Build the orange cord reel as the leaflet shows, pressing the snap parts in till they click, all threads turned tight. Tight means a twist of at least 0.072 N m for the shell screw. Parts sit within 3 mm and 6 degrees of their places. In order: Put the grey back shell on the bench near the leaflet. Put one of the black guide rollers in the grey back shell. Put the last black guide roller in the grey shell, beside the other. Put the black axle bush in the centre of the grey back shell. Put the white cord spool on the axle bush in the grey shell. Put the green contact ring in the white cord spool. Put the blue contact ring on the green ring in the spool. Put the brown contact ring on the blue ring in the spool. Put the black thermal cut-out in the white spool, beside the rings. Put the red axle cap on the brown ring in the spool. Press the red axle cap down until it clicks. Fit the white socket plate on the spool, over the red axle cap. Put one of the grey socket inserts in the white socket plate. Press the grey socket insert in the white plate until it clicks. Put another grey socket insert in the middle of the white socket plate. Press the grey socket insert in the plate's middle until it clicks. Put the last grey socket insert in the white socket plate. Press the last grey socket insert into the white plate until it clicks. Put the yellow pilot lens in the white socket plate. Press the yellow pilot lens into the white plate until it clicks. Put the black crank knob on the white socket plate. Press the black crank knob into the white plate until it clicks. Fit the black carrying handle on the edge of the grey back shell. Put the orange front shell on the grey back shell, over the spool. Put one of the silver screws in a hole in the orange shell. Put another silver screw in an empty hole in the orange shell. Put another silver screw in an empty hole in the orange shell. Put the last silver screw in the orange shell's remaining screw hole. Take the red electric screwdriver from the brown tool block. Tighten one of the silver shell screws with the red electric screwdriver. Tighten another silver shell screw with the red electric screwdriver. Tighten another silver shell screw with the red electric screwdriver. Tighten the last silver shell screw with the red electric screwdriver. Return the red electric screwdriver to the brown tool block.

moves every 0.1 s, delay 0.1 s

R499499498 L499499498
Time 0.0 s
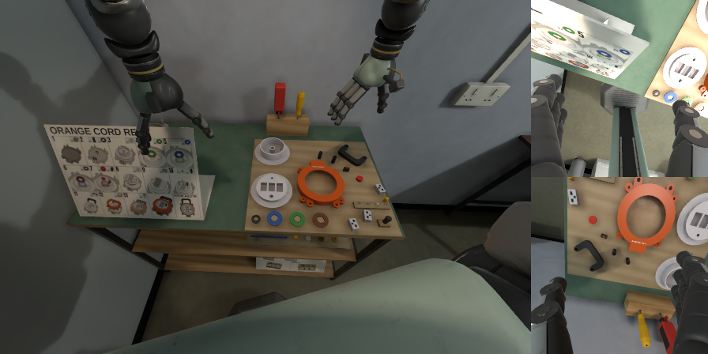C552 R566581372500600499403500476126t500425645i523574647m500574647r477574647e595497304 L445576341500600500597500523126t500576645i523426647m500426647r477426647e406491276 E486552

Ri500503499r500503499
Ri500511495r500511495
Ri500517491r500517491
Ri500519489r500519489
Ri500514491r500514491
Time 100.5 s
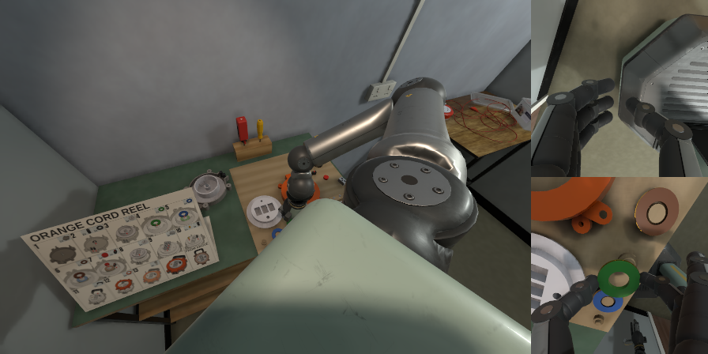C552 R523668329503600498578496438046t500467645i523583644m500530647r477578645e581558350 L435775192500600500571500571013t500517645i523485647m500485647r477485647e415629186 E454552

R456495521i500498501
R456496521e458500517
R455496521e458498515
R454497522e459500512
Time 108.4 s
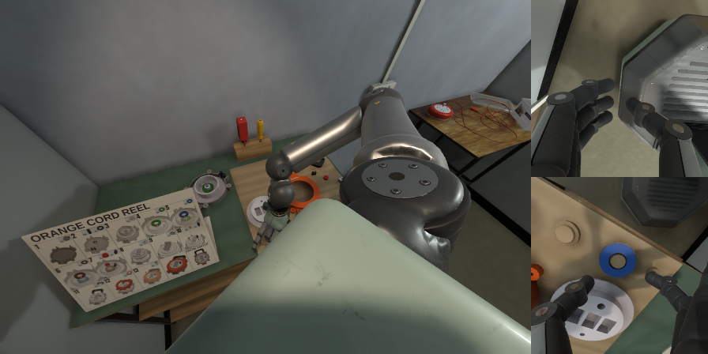C552 R509671321498600497442496419061t500460645i523601631m500539646r477603629e569567355 L435775192500600500571500571013t500517645i523485647m500485647r477485647e416629186 E454552

hold
R501499499
hold
R500499499
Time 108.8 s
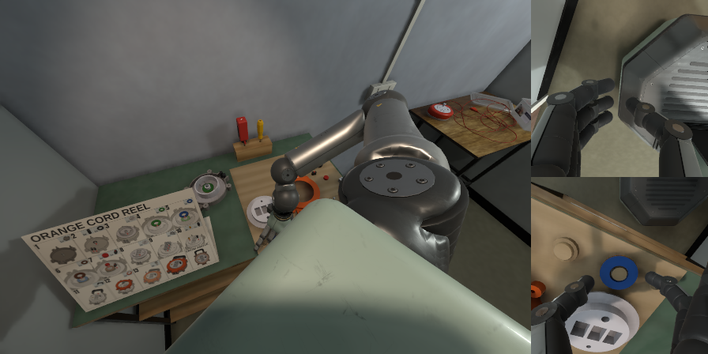C552 R511673320498600497438496422061t500460645i523601631m500539646r477603629e571567354 L436775191500600500571500571013t500517645i523485647m500485647r477485647e416629186 E454552

hold
R499500499
hold
R499500499
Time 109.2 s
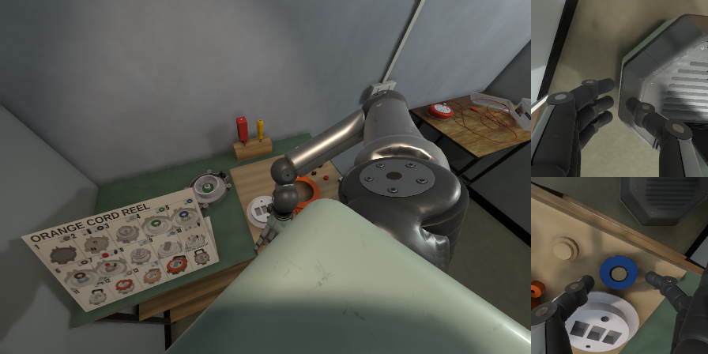C552 R511673320498600497438496422061t500460645i523601631m500539646r477603629e571567354 L436775191500600500571500571013t500517645i523485647m500485647r477485647e416629186 E454552

hold
hold
R501503499
R502508499
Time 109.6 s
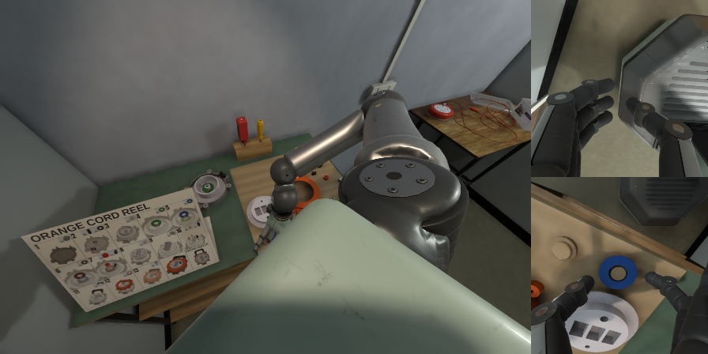C552 R511673320498600497438496422061t500460645i523601631m500539646r477603629e571568354 L436775191500600500571500571013t500517645i523485647m500485647r477485647e416629186 E454552

R502509499
R501507499
R500504499
hold
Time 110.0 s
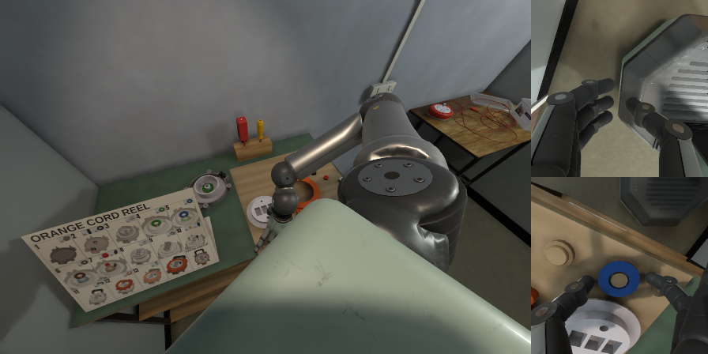C552 R511677320498600497438496422061t500460645i523601631m500539646r477603629e570569354 L436775191500600500571500571013t500517645i523485647m500485647r477485647e416629186 E454552

hold
R501499499
hold
hold
hold
R501499499
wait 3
R500500499t500503500i500502498m500497500
R499500499t500507500m500493500
Rt500510500m500490500
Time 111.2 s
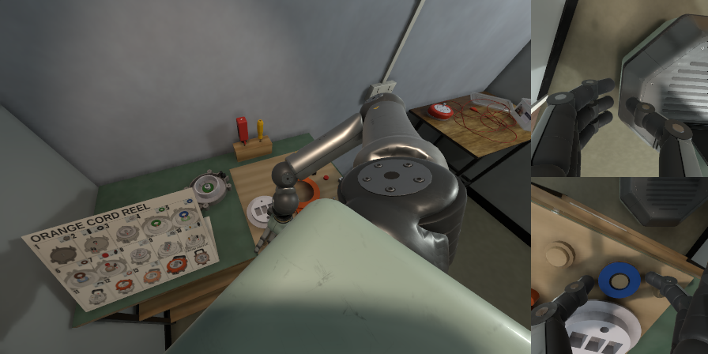C552 R511677320498600497438496422061t500460645i523600631m500539647r477603629e570569354 L436775191500600500571500571013t500517645i523485647m500485647r477485647e416629186 E454552

Rt500504500m500496500
Rt500504499i500502498m500494499r500498502
Rt500507499i500499501m500489498r500494505
Ri500495504m500488498
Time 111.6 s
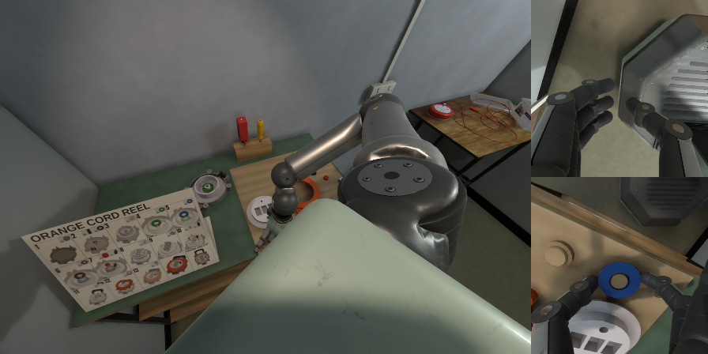C552 R511677320498600497438496422048t500466645i523599632m500532646r477602630e570569354 L436775191500600500571500571013t500517645i523485647m500485647r477485647e416629186 E454552

Rt500508499i500493505m500488498r500494505
Rt500509499i500493505r500494505
Ri500493505r500494505
Ri500493504r500493505
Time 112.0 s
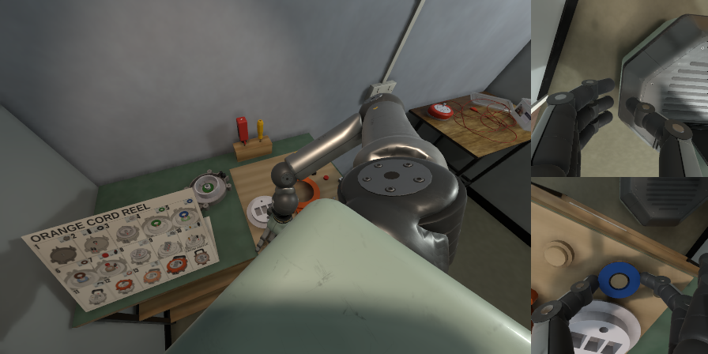C552 R511677320498600497438496422046t500467645i523592637m500531646r477595636e570569354 L436775191500600500571500571013t500517645i523485647m500485647r477485647e416629186 E454552

Rt500508498i500493504m500488497r500493504
hold
Ri500494503r500494503
R500498499r500493504
R500495499i500495502r500493504
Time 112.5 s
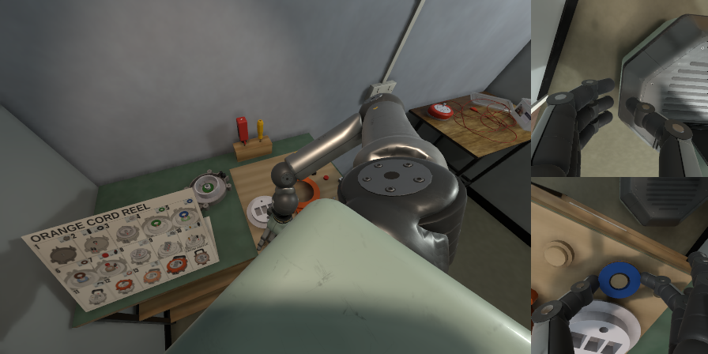C552 R511677320498600497438496422046t500467645i523583643m500531646r477586641e570569354 L436775191500600500571500571013t500517645i523485647m500485647r477485647e416629186 E454552

R500492499i500496502r500494503
R500490500
R498487501
R495484503
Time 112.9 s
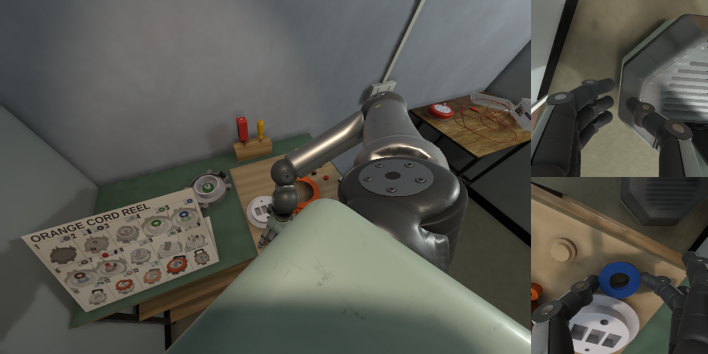C552 R511674320498600497438496422046t500467645i523579645m500531646r477579645e571568354 L436775191500600500571500571013t500517645i523485647m500485647r477485647e416629186 E454552

R485485509
R475488515
R467491522
R462494526500501499500e467500511
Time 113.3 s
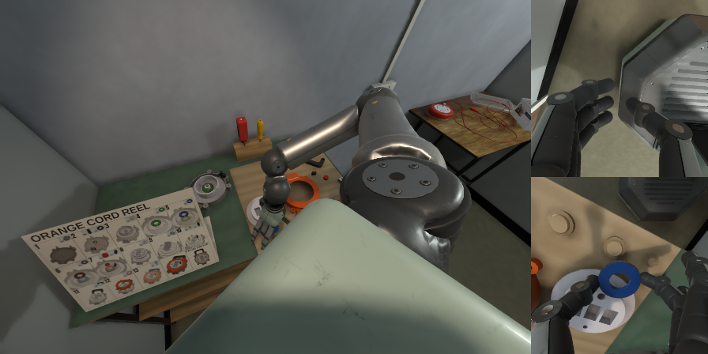C552 R503668325498600497438496422046t500467645i523578645m500531646r477579645e567567356 L435775191500600500571500571013t500517645i523485647m500485647r477485647e416629186 E454552

R460496527e465498511
R459496528500500500500
R458496529
R459497528
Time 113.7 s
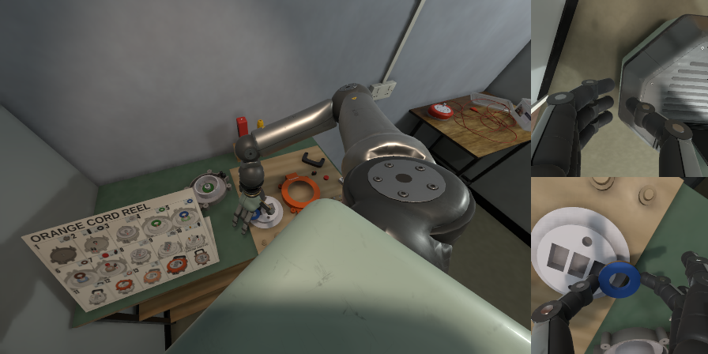C552 R485667338498600497437496422046t500467645i523578645m500531646r477579645e553567360 L436775191500600500571500571013t500517645i523485647m500485647r477485647e416629186 E454552

R458497529
R459496528
R459496528e462496501
R459496529
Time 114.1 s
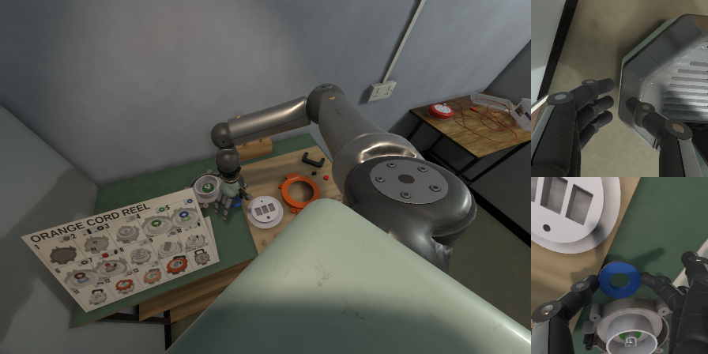C552 R466666351499600496437496422046t500467645i523578645m500531646r477579645e537567361 L436775191500600500571500571013t500517645i523485647m500485647r477485647e417629186 E454552

R459496529
R459497528
R460499527501501500500
R463501526
